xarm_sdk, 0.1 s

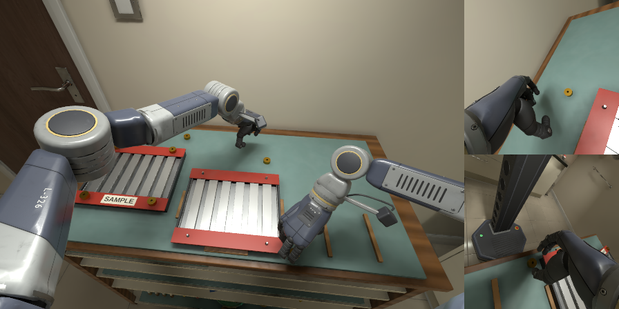R 311 -178 922, 0 0 -100, -57 82 0, 37, tips 15 21 124, 24 73 125, 6 73 126, -10 40 66, -22 39 60. L 647 -107 958, -1 0 -100, -71 70 1, 33, tips 16 -13 109, 15 -80 110, 6 -44 74, -10 -40 66, -21 -39 60. Base. Camera 114 -8 1459, 69 -5 -72, -8 -100 0
right.set_servo_cartesian([310.6, -178.0, 922.3, 179.9, 0.1, -145.1])
right.set_gripper_position(332)
right.move_thumb(14.9, 20.5, 124.3)
right.move_index(23.8, 72.9, 125.3)
right.move_middle(6.1, 73.1, 125.5)
right.move_ring(-9.8, 40.0, 66.3)
right.move_little(-21.6, 39.2, 59.7)
left.set_servo_cartesian([647.0, -107.0, 958.2, 179.6, -0.2, -134.8])
left.set_gripper_position(297)
left.move_thumb(15.6, -13.2, 109.2)
left.move_index(15.4, -79.8, 110.2)
left.move_middle(6.1, -43.6, 74.1)
left.move_ring(-10.2, -40.5, 66.4)
left.move_little(-21.1, -39.1, 59.5)
base.move(0.0, 0.0, 0.0)

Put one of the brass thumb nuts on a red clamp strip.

right.set_servo_cartesian([310.6, -178.9, 915.7, 179.9, 0.1, -145.2])
right.set_gripper_position(335)
right.move_thumb(15.0, 20.3, 124.4)
right.move_index(23.8, 73.0, 125.2)
right.move_middle(6.8, 73.9, 125.0)
right.move_ring(-9.9, 40.0, 66.4)
right.move_little(-21.6, 39.2, 60.0)
left.set_servo_cartesian([647.1, -107.0, 958.5, 179.6, -0.1, -134.8])
left.set_gripper_position(298)
left.move_thumb(15.8, -13.2, 109.2)
left.move_index(15.8, -80.1, 110.2)
left.move_middle(6.1, -43.8, 73.8)
left.move_ring(-10.3, -40.2, 66.2)
left.move_little(-21.6, -39.4, 59.9)
base.move(0.1, -0.1, 0.0)
